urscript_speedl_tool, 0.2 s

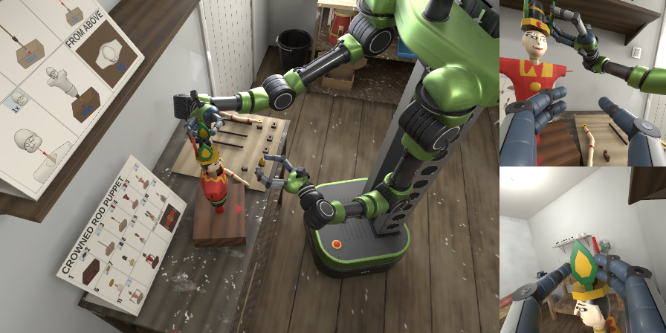R -152 699 646, 11 -30 -95, -97 18 -17, 30, tips 0 -24 146, 12 23 147, -12 23 146. L 15 880 670, -88 -20 44, 45 -1 89, 46, tips 0 32 146, 12 -31 147, -12 -31 146. Base. Camera 1877, -3 80 60, 100 4 0

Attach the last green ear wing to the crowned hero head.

speedl(in_tool([0.006, -0.001, -0.006, 0.00, 0.10, 0.00]), a=5) # right
rq_move(225) # right
set_thumb([0.000, 0.000, 0.000]) # right
set_index([0.000, 0.000, 0.000]) # right
set_middle([0.000, 0.000, 0.000]) # right
speedl(in_tool([0.000, 0.000, 0.000, 0.00, 0.00, 0.00]), a=5) # left
rq_move(161) # left
set_thumb([0.000, 0.000, 0.000]) # left
set_index([0.000, 0.000, 0.000]) # left
set_middle([0.000, 0.000, 0.000]) # left
set_base([0.000, 0.000, 0.00])
